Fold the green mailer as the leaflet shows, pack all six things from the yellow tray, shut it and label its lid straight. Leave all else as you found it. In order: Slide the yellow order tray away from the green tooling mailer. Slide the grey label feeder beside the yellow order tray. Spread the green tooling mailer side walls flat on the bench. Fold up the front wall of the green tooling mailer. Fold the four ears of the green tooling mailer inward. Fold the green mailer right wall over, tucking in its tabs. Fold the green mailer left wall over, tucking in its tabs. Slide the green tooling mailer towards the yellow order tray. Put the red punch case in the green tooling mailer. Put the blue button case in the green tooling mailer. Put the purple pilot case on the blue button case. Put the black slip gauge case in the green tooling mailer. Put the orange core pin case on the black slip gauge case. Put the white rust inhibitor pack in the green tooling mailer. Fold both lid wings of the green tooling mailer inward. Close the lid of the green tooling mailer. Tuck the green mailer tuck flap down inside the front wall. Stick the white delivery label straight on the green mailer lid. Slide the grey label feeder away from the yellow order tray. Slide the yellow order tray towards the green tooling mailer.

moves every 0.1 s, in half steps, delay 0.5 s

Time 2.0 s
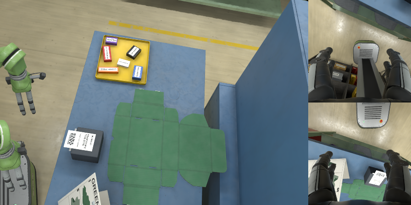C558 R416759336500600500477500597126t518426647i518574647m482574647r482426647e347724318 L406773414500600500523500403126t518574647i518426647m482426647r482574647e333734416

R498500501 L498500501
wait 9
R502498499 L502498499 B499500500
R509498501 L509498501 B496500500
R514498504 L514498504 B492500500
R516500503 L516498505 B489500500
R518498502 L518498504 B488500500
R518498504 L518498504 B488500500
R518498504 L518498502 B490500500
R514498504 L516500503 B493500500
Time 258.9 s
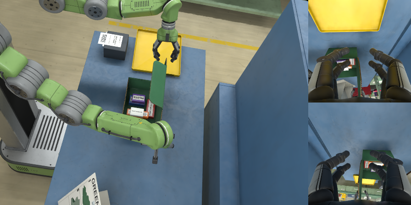C558 R538770371513593533401510511044t519471647i518531647m482531647r482469647e459727378 L548770475506593465599490492044t518529647i518470647m482470647r482530647e467723500

R482500515511576526500t500501500i500498500m500498500r500502500 L480498490494426527500t500486494i500520491m500520491r500480491
R481498513512582530500i500501500m500500501 L477498495493420530500t500473485i500537477m500537476r500463476
R480498515515584531500r500497502 L477498493494416532500t500479489i500525485m500528483r500475485
R479498518514584529500t500501500 L478496491496416531500t500487494i500511495m500521489r500488494
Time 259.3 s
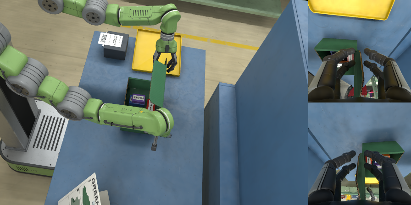C558 R540772383513593533402507519019t519484647i518519647m482518647r482482647e459731385 L547773463506594465600493500020t518517647i518481647m482481647r482519647e467725494

R482500521512584530500t500502499 L478496486494416534500t500490496i500508497m500517492r500492496
R486500522512580530500m500497500 L482498483494418532500t500491496i500506497m500515493r500494497
R490500520510564524500t500503499m500497499 L487500486494432527500t500493497i500505497m500513494r500496498
R492500515508546516500t500504499m500496499 L488500489496452520500t500495498i500503498m500510496r500498500
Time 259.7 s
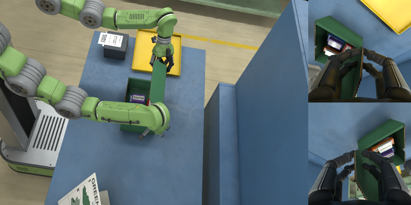C558 R537773389513594533427487567013t519484647i518513646m482515647r482486646e456735387 L543774458507593465585513551000t518510644i518497640m482490644r482503641e463729492

R496500508505524509500 L492500496498474511500t500496498i500502498m500508496r500500501
Rm500496498 Lt500496498i500502499m500507497r500500501
R498498501500502500500t500504498m500495498 Lt500497499i500501499m500506498r500501501
hold
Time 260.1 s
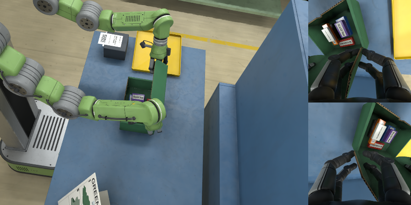C558 R534773392513594533475471593016t518483647i518515646m482517648r482485647e453738389 L540774456507594465543529586000t518511644i518496642m482490644r482504641e461732491

Rt500505498m500494498 Li500502499r500499500
R498498501500498500500t500501499i500503500m500498498r500497500 L498500501500502500500t500495499i500503499r500498500
R499498496499486496500t500494499i500509500m500504498r500491500 L499500504503514495500t500498500i500501500m500502500r500499500
R499498492496468489500t500487499i500514501m500512499r500486500 L499500511502532489500t500501500i500499500m500499500r500501500
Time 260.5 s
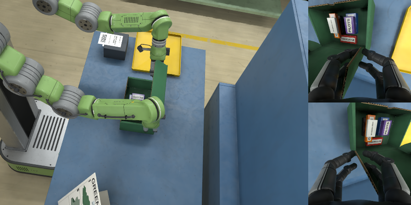C558 R533773394513593533505466594015t518484647i518515646m482517647r482485647e453739390 L539773454507593465513534593002t518512645i518494642m482489644r482505642e460733491

R497498486494448481500t500480499i500517501m500520499r500483500 L501500516502552480500t500502500i500499500m500499500r500502500
R495498480490432476500t500480499i500515500m500518500r500485500 L503498520504568473500t500503500i500498500m500498500r500503500
R495498474489422472500m500510501e504494494 L503498527504578469500t500503500i500497500m500498500r500503500e501486510
R494496468489422472500t500498501 L503498533504580469500t500506500i500492501m500494500r500508501
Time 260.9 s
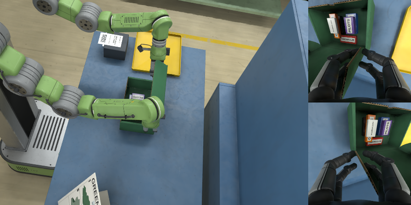C558 R533773394513594533504466594015t518484647i518515646m482517647r482485647e453739390 L539774454506593465513534593002t518512645i518494642m482489645r482505643e460733491

R493494460489422472500t500503502 L503494541505578471500t500512501i500484503m500487501r500516503
R493492454489422472500t500504501 L506490549505576471500t500517501i500479503m500482501r500522503
R496482444489426472500 L508482556505574471500t501516501i500479503m500483501r500521503
R498474437489430474500 L513474563506570473500m500488500r500515501
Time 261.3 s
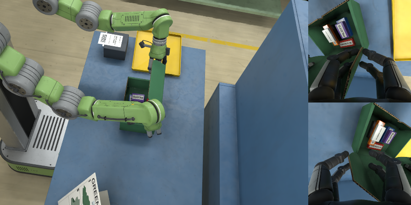C558 R533773391513593533467472590053t518464645i518533647m482534646r482468647e453738389 L539774457506593465549528583005t518514645i518493642m482487645r482507643e460732492

R500474443491444480500 L512474555504556480500i500492500
R499478458493460485500 L510480541504540486500t500502500i500496500m500497500
R497488480496480493500 L503488522502520493500
L499496509501506497500
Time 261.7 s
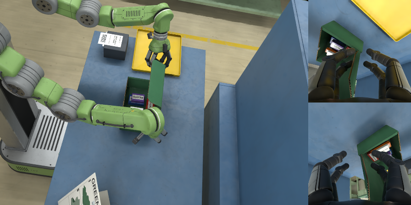C558 R532773383513593534419490558059t518462647i518537647m482537647r482463647e453736385 L540773465507593465590510542032t518526646i518478645m482475646r482522645e460729495

R498498501
hold
hold
hold
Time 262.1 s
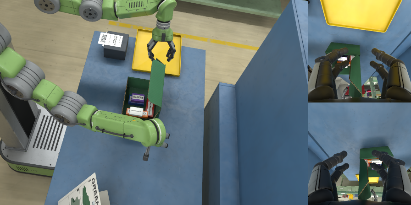C558 R533768371513593534402506520059t518463646i518537647m482537647r482463647e455731379 L543768476506593465600494502056t519536647i518464646m482464646r482536646e463725500

L497496499
hold
hold
R496498501
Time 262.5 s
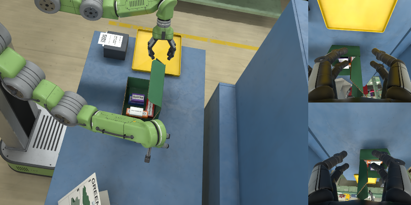C558 R533768370513593533402507518059t518463646i518537647m482537647r482463647e456730378 L543768477506594465600493499058t519537647i518463646m482463646r482537646e463725500

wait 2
R509488508485496494500 L508490493511506490500
R520480514468490487500 L518480485527510480500
R527474525456488483500 L522474478538512475500
R527472531456488483500 L522472471539514472500
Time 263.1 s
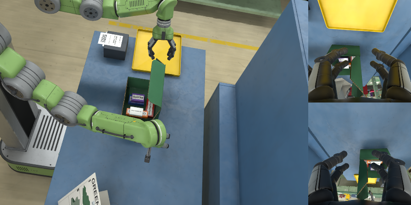C558 R533768370513593533402507518059t518463646i518537647m482537647r482463647e456730378 L543768477506594465600493499058t519537647i518463646m482463646r482537646e463725500

R513480533468490487500 L507480470527510480500
R496492533485496494500 L490492470513504489500
R484498535495498497500 L475500470
R477500537 L468502468501502497500
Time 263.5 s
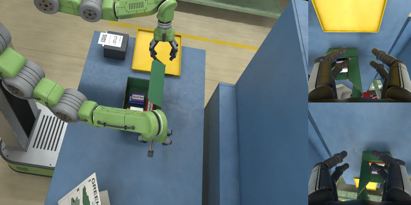C558 R536765372518596520402515512059t518463646i518537647m482537647r482463647e456731382 L546765475513596477599485493058t519537647i518463646m482463646r482537646e463724497

R473502545499496496500 L463502466501504496500
R472504549497492492500 L462504462501508491500
R476504553496486487500m500499500 L465504459502514487500
R479504551493480485500 L469504458503520484500
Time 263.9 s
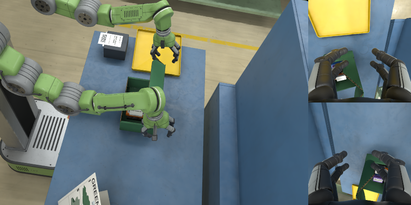C558 R538762378525597503403525503059t518463646i518537647m482537647r482463647e454734390 L547763469524597493595475484058t519537647i518463646m482463646r482537646e460724490

R482504546490474482500 L470504462506528481500
R479504539487468479500m500498500 L468504468509532478500
R470508531483464476500 L463508479510534473500m500499501
R463512521483466474500 L460512488509534472500
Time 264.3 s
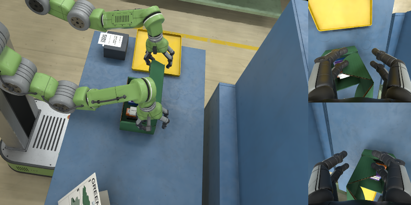C558 R533763387529596502404529498059t518463646i518537647m482538647r482463647e449739395 L540763461528596493593471479058t519537647i518463646m482464646r482537646e454728488

R462520513489478479500 L461520496507522477500m500499500
R465528508494490483500 L463528502502510482500
R470536506498498488500m500499499r500502499 L469536502498502488500m500501500
R474538505501500489500 L473540503497500491500r500497500
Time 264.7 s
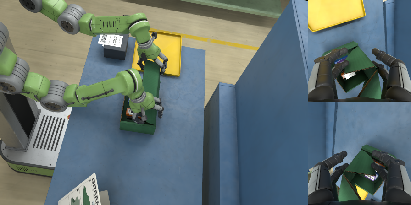C558 R529764396542591502412541475059t518463646i518537647m482537647r482463647e439746400 L535764454541591491581459459058t519537647i518463646m482463646r482537646e444734487

R478540503501500491500 L478542503499500492500m500502500
R480540503500500494500r500502500 L480542503499500492500r500496500
R484532503499502496500 L484534503m500502499
R489524504499502496500 L489526504499500498500m500503499
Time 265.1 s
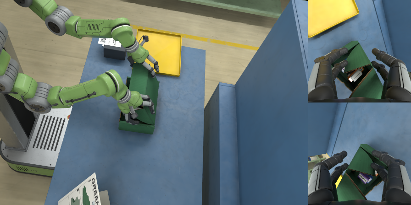C558 R522768398555584501424551460059t518463646i518537647m482537647r482461647e424755401 L528768453553584488567449446058t519537647i518463646m482461647r482539646e430742491

R494512502m500499500r500503500 L494514502r500495500
hold
R498500501 Lm500503500r500494500
Rm500499501
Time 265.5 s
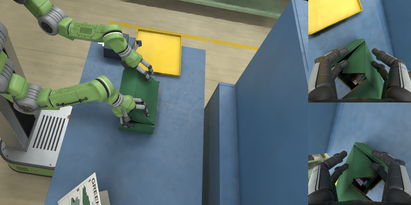C558 R518777399559581502427555460059t518463646i518537647m482537646r482462646e413759402 L523777453558580487564445446058t519537647i518463646m482461647r482539646e421747494

R496498499501500502500r500504500 Lr500493500
R489486498503506508500
R477472493506514517500m500498500 Lm500504500
R463456485508522529500 Lr500493500
R452442482510528537500r500501500
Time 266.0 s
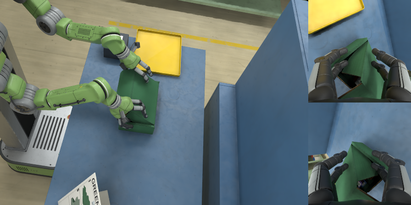C558 R518779399561580501427556460059t518463646i518537647m482538646r482462646e409760402 L523779453559580487564444447058t519537647i518463646m482462646r482539646e419748495

R451438485512530540500r500498500
R456440494513532538500
R474456524511530528500m500501499
R491476556509526520500 Lr500492500
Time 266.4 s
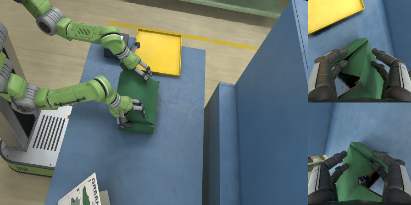C558 R516777398557582500424553463059t518463646i518537647m482538647r482464646e411759402 L523779453559580487564444447058t519537647i518463646m482462647r482538647e419748495

R504492581506522513500m500501500e515460525 Lm500504499e502502499
R510502592504520507500
R510514575504516505500
R510524549503510503500 Le498494501
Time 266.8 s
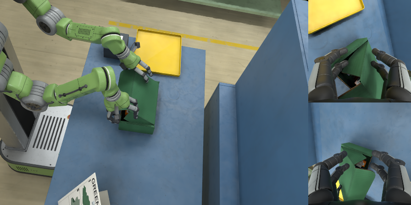C558 R505765395532595498406531486059t518463646i518538647m482536647r482464646e422750401 L523779453559580487564444447058t519537647i518463646m482463647r482538647e419748495

R510530524 Lm500503500r500492499
R508536506501502496500
R512536498500500487500 Lm500502500
R518534496499500479500 Lr500493499
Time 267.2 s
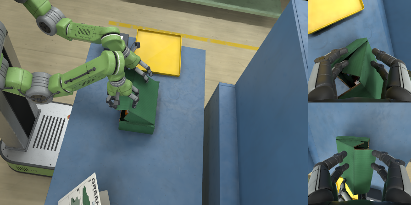C558 R504763410522598498402522504059t518463646i518537647m482537647r482463646e426743406 L523779453559580487564444447058t519537647i518463646m482463646r482537647e419748495

R524528496m500499500 L501498502500498500500
R528526497499500498500i500499500 L505494503501496502500
R530520496501500510500m500498500 L518482511499492511500r500496499
R526516495503500514500 L534468518499488522500r500498499
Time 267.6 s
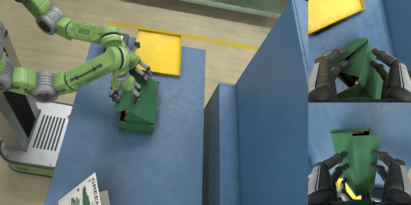C558 R507769416521598497403521509059t518463646i518537647m482538647r482463646e428746408 L523779453559580487564444447058t519537647i518463646m482464646r482537647e419748495

R512516498501500504500i500498500 L546458523501482527500m500502500r500504500
R496518499499500492500 L551450525500478532500r500506501
R482522502498500482500t500502500i500497500m500497499r500502500 L550448530501478534500m500499500
R472524503496500476500t500507499i500490499m500490498r500510499 L549448532500478532500m500498500
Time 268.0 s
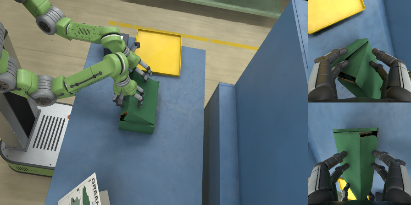C558 R512776416528596497404528509060t518463646i518538646m482538647r482463646e427751408 L523779454558580488565445447058t519537647i518463646m482463646r482533646e420747495

R466520505498500482500m500490499 L549450534500478532500
R466516505i500493499m500493500 L547454539499478530500r500501500
R472520503501500516500 L544464557499476522500
R478524503505500539500 L539480578498476511500
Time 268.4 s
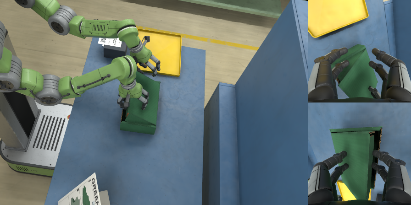C558 R515779415525597498404525510061t518462646i518539646m482539647r482462646e430751408 L532772459544590493580458457058t519537647i518463646m482465646r482534646e436739490

R488522502505500540500t500505500i500494499m500494499r500509499 L531492587495476504500
R494518502505500532500t500496501i500505501m500505501r500497501 L525498580496480501500
R494512502502500518500t500493501i500508501m500507501r500493501 L514498554497486499500
R496506499501498508500i500508501m500508501r500491501 L504496524
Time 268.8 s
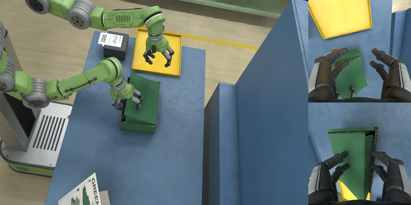C558 R510782416537593497407537509051t518465646i518533646m482533646r482465646e418756407 L542762466522597498593478471058t519537647i518463646m482464646r482536647e457724487

Rm500504500r500491501 L497498505
Rr500492501
Rr500493501
Rr500494501
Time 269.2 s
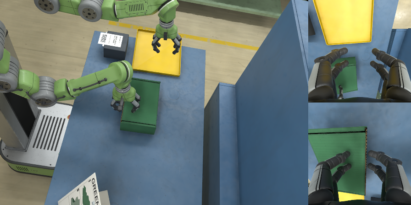C558 R507787416512599499401513510043t518470646i518529645m482529646r482470646e427752407 L549760483517599498598483488058t519537647i518463646m482463646r482537647e464719494

R500502500r500494501
hold
R498498501 L491500497501500496500t500495500i500505500m500505500r500495500
R498488501 L476504491499500490500
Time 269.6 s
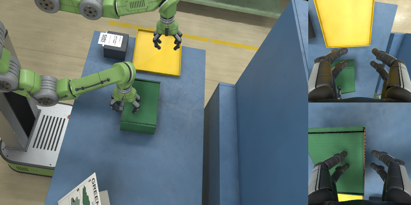C558 R506788416509600500401509509058t518463646i518537646m482537647r482464646e428751407 L549759486518598498598482491058t519537647i518463646m482463646r482537647e465719495

R501474496r500496501 L454512484497500480500t500495500i500505500m500505500r500495500
R502460489r500502500 L433518476495500468500t500491498i500513497m500513497r500487497
R504456475r500504500 L414524470494502458500t500497500i500503500m500503500r500496500
R514460453r500505499 L401528464494502451500t500501501i500498501m500498501r500501501
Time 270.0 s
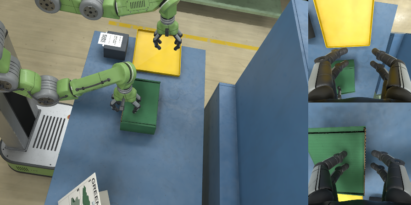C558 R506788416509600500401509509058t518463646i518537646m482537647r482463646e428751407 L550759486517598498598482490058t519537647i518463646m482463646r482537647e465719495

R522466429 L396532461493502449500t500504501
R533474411 L398536461493502449500t500502500
R536480406 L403534463494502451500i500499500
R534482408 L415528467494502456500
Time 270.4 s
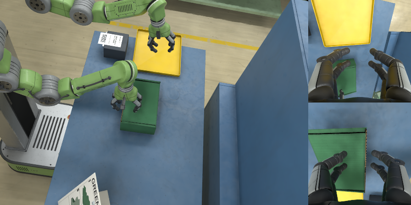C558 R507784415509600500401509509058t518463646i518537646m482537647r482458647e430749407 L542762483532595497594468491043t519530646i518471646m482471646r482530646e450730495

R528484421 L435520476493502467500
R521486442 L458514482495502479500
R512492466 L478508491498500488500
R504496486 L491504497
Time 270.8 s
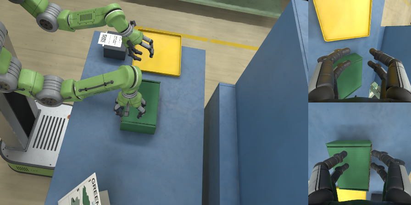C558 R512776402509600500401509509058t518463646i518537646m482537647r482463646e436744403 L522768475563577493577436491046t519531647i518469647m482469647r482530647e414748499

hold
hold
R498498501
B498501500
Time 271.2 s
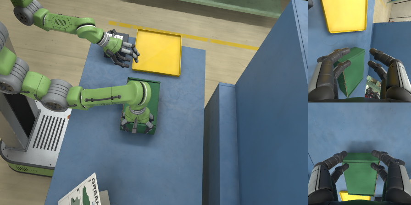C558 R519773386508600500401508509058t518463646i518537646m482537647r482463646e443740396 L509771469580559490559419493046t519531647i518469647m482469647r482530647e392751510

B492506500
B482513500
B472521500
B464527500
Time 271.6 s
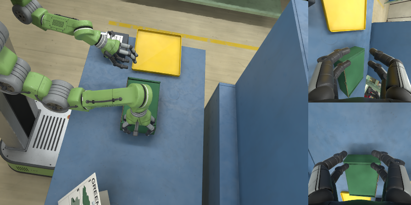C558 R519773384509600500401509509058t518463646i518537646m482537647r482463646e443739395 L508772468581558490557418493046t519531647i518469647m482469647r482530647e391751511

B457533500
B451536500
B448539500
B447539500
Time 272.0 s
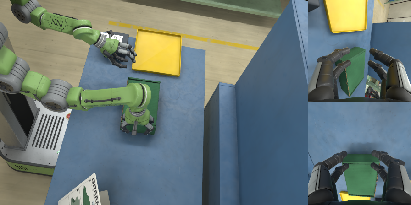C558 R517774385508600500401508509058t518463646i518537646m482537647r482463646e440739398 L506773470581558491558419493046t519531647i518469647m482469647r482530647e387751514

B448538501
B451536501
B456533500
B463528500
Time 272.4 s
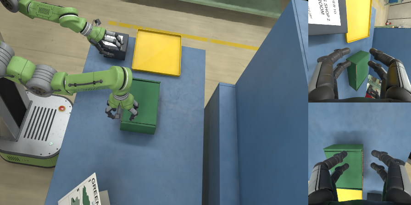C558 R500773402509600499401509509058t518463646i518537646m482537647r482463646e424740414 L489772487581558490557418493046t519531647i518469647m482469647r482530647e371751529

B471522500
B480515500
B490507500
hold
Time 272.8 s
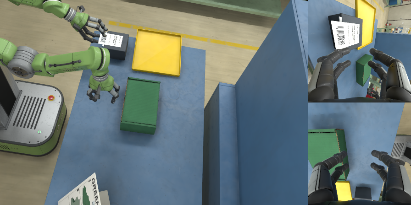C558 R480773421509600499401509509058t518463646i518537646m482537647r482463646e404739432 L469772506581557490557418493046t519531647i518469647m482469647r482530647e351751547

hold
hold
hold
hold
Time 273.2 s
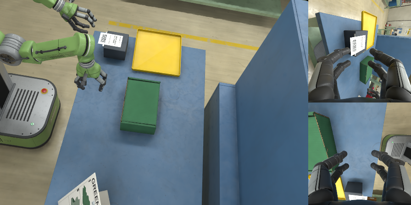C558 R468772433509600499401509509058t518463646i518537646m482537647r482463646e393739444 L456772517581557490557418493046t519531647i518469647m482469647r482530647e340751559

hold
hold
hold
hold
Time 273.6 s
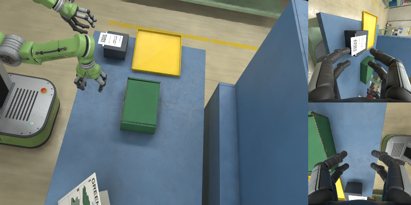C558 R469773432509600500401509509058t518463646i518537646m482537647r482463646e392739444 L457772516581558491557418493046t519531647i518469647m482469647r482530647e339751559

hold
L504518499t500496500i500504500m500504500r500495500e505520496
L509538497t500495500i500505500m500505500r500494500e509524495
L517560494t500495500i500505500m500505500r500494500e514520491
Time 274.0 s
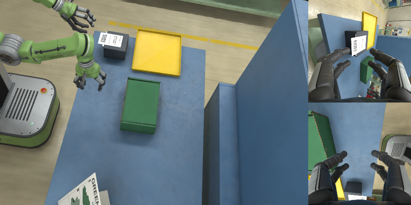C558 R468773433509600499401509509058t518463646i518537646m482537647r482463646e392739444 L456772517581557490557418493046t519531647i518469647m482469647r482530647e339751559

L525570492499498498500t500495500i500505500m500505500r500494500
L529564492t500495500i500505500m500505500r500494500
L535542490t500495500i500505500m500505500r500494500
L537520492t500495500i500505500m500505500r500494500
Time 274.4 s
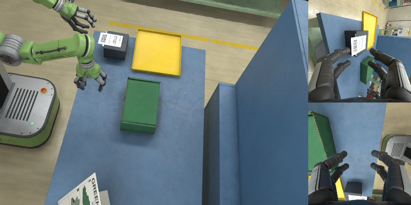C558 R468773432509600499401509509058t518463646i518537646m482537647r482463646e392740444 L457773517581557491557418493045t519530647i518470647m482470647r482530647e339752559

L537508496t500495500i500505500m500505500r500494500
L527500497t500495500i500505500m500505500r500494500
L515500499t500495500i500505500m500505500r500494500
Lt500495500i500505500m500506500r500494500
